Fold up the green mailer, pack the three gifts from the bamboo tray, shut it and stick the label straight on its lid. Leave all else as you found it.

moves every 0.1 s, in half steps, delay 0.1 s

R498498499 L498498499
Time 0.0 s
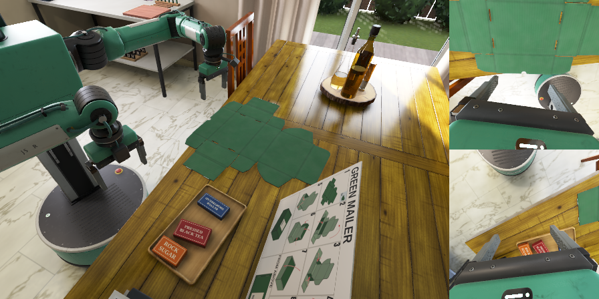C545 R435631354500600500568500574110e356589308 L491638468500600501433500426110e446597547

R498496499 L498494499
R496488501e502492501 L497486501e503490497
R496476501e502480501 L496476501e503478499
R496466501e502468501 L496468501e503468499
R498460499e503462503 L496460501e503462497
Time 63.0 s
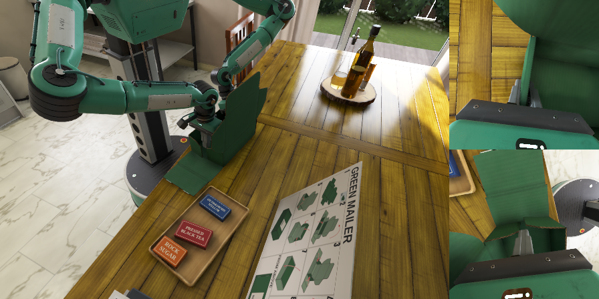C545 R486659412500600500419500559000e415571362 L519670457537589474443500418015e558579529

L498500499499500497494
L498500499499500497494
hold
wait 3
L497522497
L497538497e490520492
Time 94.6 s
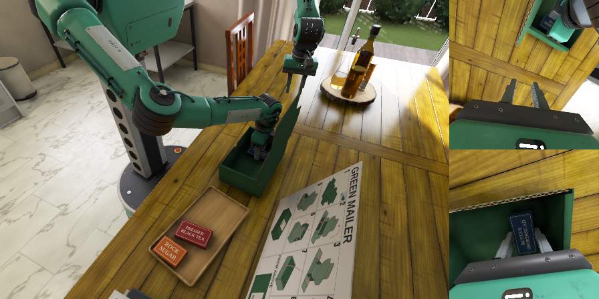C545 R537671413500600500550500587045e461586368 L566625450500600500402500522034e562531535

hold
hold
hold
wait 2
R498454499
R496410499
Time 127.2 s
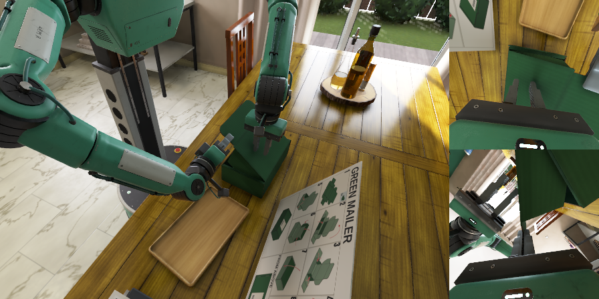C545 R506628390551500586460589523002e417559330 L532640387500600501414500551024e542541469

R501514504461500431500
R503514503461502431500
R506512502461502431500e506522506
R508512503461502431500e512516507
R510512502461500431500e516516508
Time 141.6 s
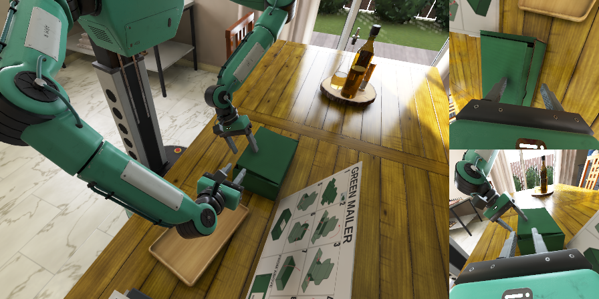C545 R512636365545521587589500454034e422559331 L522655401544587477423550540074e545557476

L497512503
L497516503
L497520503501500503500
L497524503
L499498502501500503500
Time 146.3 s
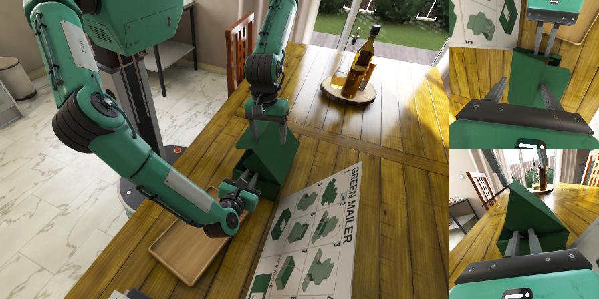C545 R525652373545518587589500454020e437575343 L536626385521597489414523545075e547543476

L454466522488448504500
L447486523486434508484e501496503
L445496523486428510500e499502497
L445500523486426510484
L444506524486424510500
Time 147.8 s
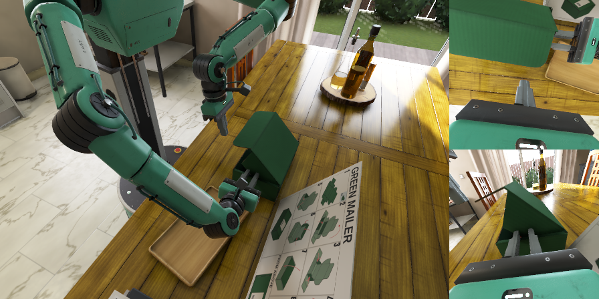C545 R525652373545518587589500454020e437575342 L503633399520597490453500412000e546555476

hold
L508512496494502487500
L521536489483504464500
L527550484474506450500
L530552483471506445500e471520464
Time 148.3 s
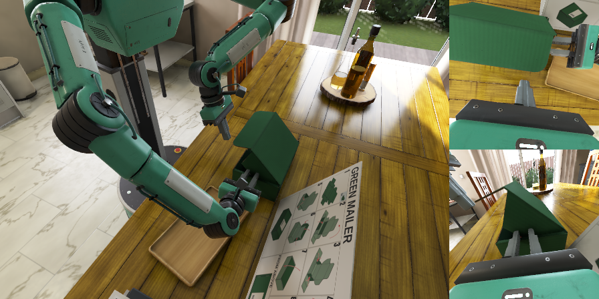C545 R525652373545518587589500454020e437575342 L506638397535592481452501413000e545555474

L538550478473508452500e470524466
L551550470481508465500e478528479
L558552468490506479500e488528493
L558552468495506490500e492526499
L553556472500504500500e493530502
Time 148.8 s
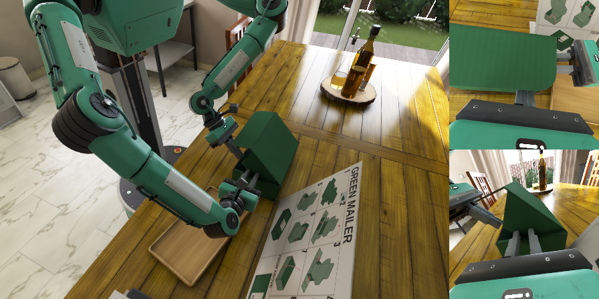C545 R525652373545518587589500454020e437575342 L518652389560571463446502416000e538562467

L547558477505502508500e494530504
L538556482510500514500e494526504
L526546488514500520500e497516503
L513532494512500519500
L505520498506500513500
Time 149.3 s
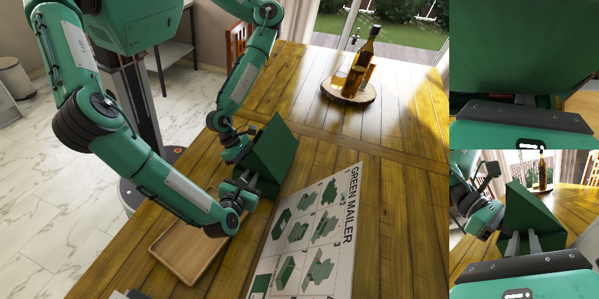C545 R525652373545518587589500454020e437575342 L528666384552579469445503416000e537569468

L500512500
hold
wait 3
L504504501
L504506499
hold
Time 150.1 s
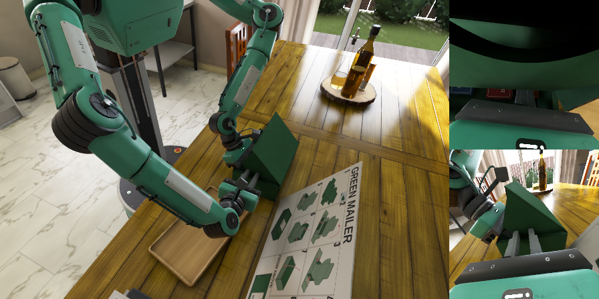C545 R525652373545518587589500454020e437575342 L528668384550581470445502416000e536570468

hold
hold
L507506509
L511506517
L513506522
L511506521
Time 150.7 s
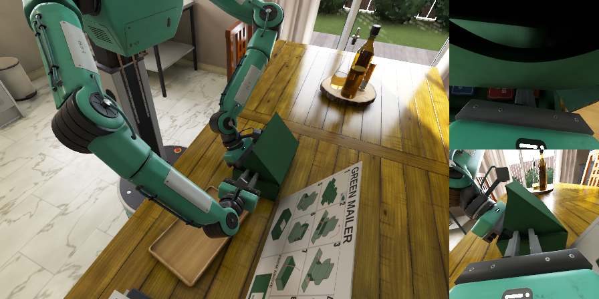C545 R525652373545518587589500454020e437575342 L529668385550581469445502417000e537570469

L508506514
L505506508
hold
hold
L504496506
L502486507500500500500e504486499
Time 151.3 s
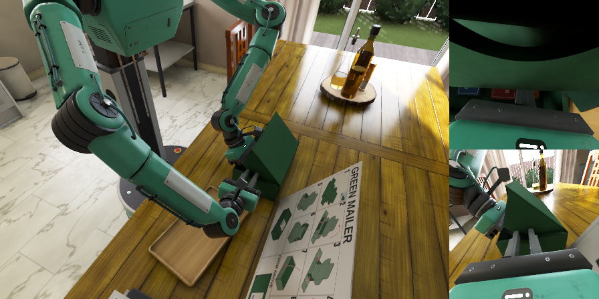C545 R525652373545518587589500454020e437575342 L530668387550581469445502417000e539570471

L496474505493500489500e501484496
L488466509488500481500e499488496
L470450517486500480500e503484497
L457434525488500485500e506474496
L444434531495498496500e506470496
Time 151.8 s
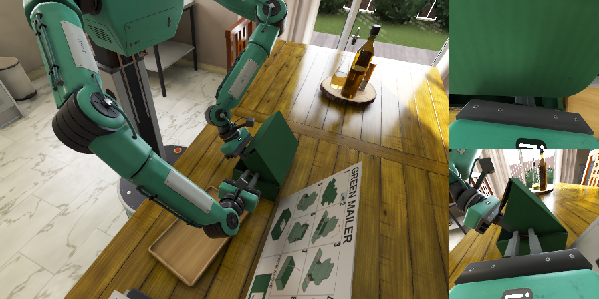C545 R525652373545518588589500454020e437575343 L527660389558573464445502416000e539566470

L437440532502496505500e505472498
L435446532509496516500e506474500
L438448529515498524500e514470509
L453448523523504536500e522462521
L464446517532510548500
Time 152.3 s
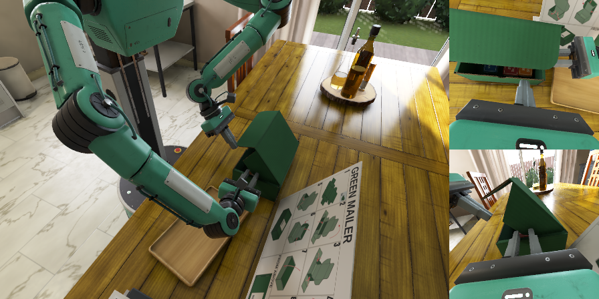C545 R525652373545518588589500455020e438575343 L511644397554578467447501415000e542558471

L469444514534512553500
L470444512530514551500
L480464508517510534500
L492486504
L497498501501500503500
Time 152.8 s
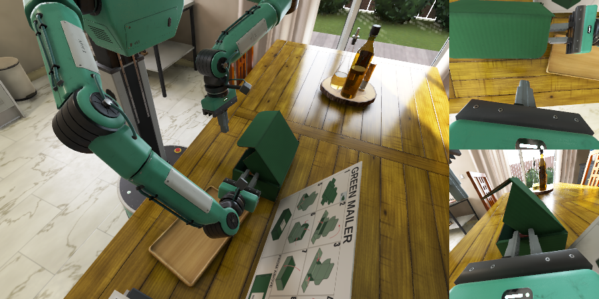C545 R525652373545518588589500455020e437575342 L503631401516598487439499421000e548550479

hold
L504498499503504499512
L517486494506528496500
L532474488509554493514e504464501
L540468485511566493500e505458504
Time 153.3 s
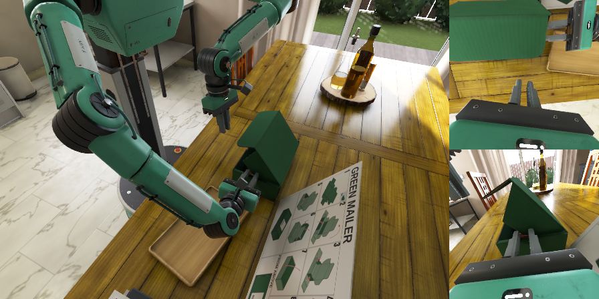C545 R525652373545518588589500454020e437575342 L504630400515598489432502427012e548549479

L540470483511568493512e502464501
L540476483512568491500
L540482485512568491511
L538490484512568491500
L540496483512568491510
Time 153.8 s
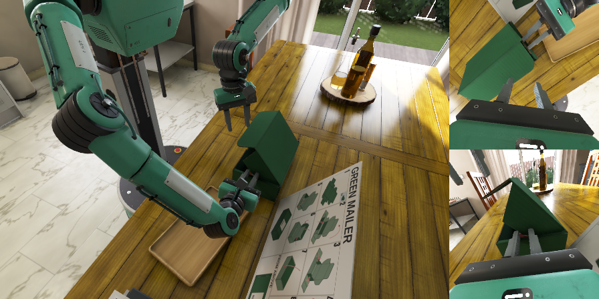C545 R525652373545518588589500454020e437575342 L515623396515598490403513481048e549540479

L540502485512568491500e495490492
L538508484510564491505
L533528486507550492500
L526546488505534493492
L512552496497516484500
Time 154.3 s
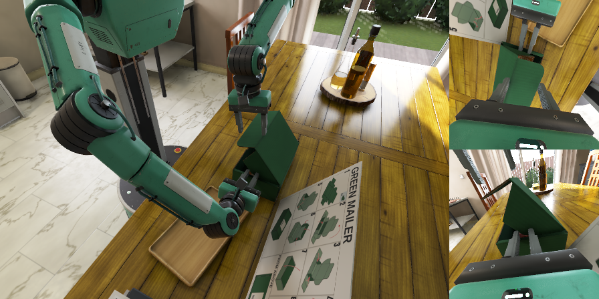C545 R525652373545518588589500454020e437575342 L525625391517598491410519538063e548540477

L499546504489504472491
L491542507483500466500
L494538506481500465493
L501530503479500458500
L509524499475500452500e470512459
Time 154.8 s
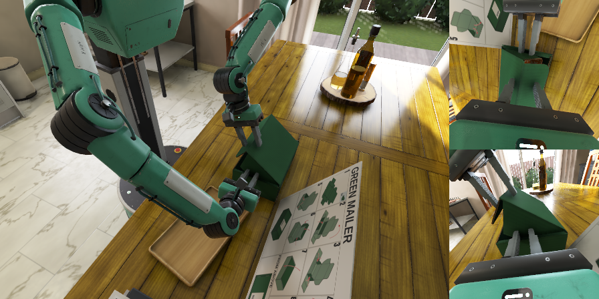C545 R525652373545518587589500454020e437575342 L525637391538590480420543542041e545544473

L510522497476500455500e469518461
L505520498480500461500e470532466
L499520502486498474500e480542480
L494522504493500485500e489544494
L494520506496500494497e497538503
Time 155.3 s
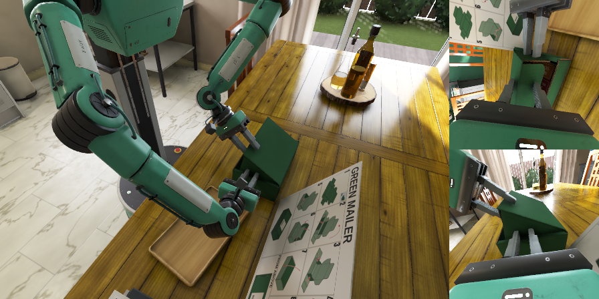C545 R525652373545518588589500454020e437575343 L526643390567566465442576530041e538550464

L494516506498500499509e500534506
L496510505500500500500
hold
hold
hold
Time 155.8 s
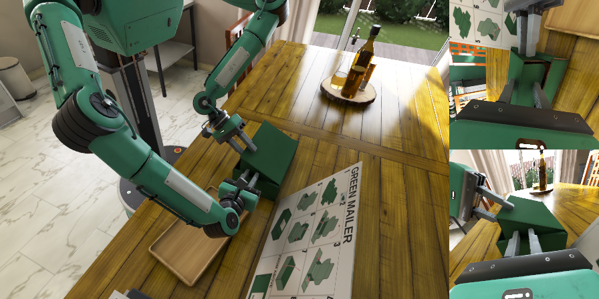C545 R525652373545518588589500454020e437575342 L524646391569563464444578529041e538556465

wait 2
R492496493 L494504504514500526515
R485474482495500502507 L486508508526500550533
R471452475 L479508510526500552500
R455440473497500501510 L472510511519500541500
R444438471 L476520513511500523500e504510508
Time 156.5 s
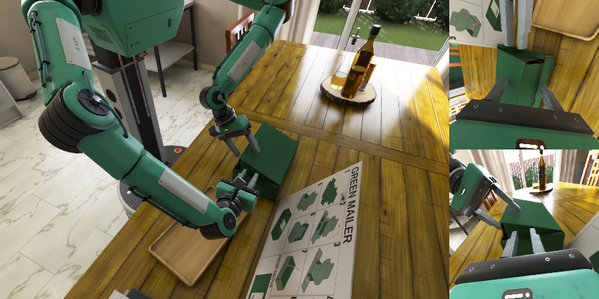C545 R522647370545520587589500454027e433569338 L522648392549584475426555539074e542555471

R448442473 L483532511
R469464485 L491538507500500500500
L496534505499500497500
L499520504
hold
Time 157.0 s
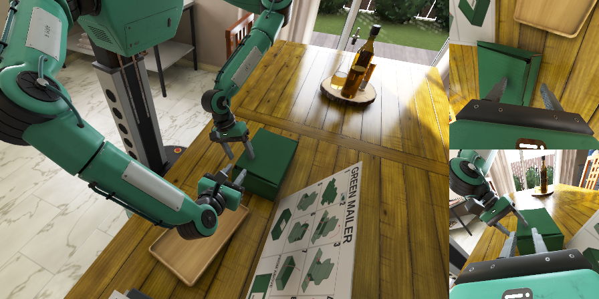C545 R512636364545521587589500454034e423559332 L518656394541589479421546541074e542559471

hold
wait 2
R499498504
R498496506
hold
R499498504
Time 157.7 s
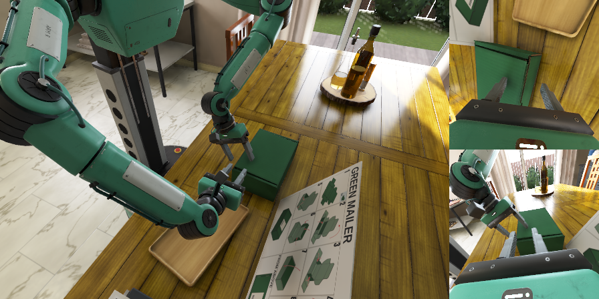C545 R512636365545521587589500454034e423559332 L518657394541589479422546541074e541560471

hold
hold
L499512502499500497500
L499524502497500497500
L499520502
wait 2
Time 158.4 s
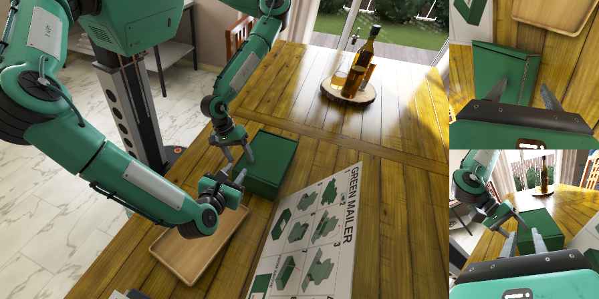C545 R512636365545521587589500454034e423559332 L518660394543587477423549540074e541562471

L496476505
L495444509e513460505
L499426519e521448514
L502426530e525446524
L506430536
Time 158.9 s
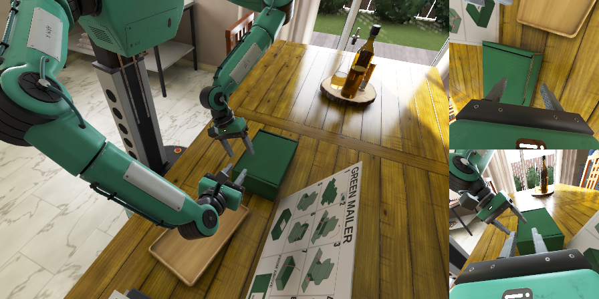C545 R512636365545521587589500454034e423559332 L518650395543588477422548540074e543555472

L509438535
L506462524
hold
L499498502
hold
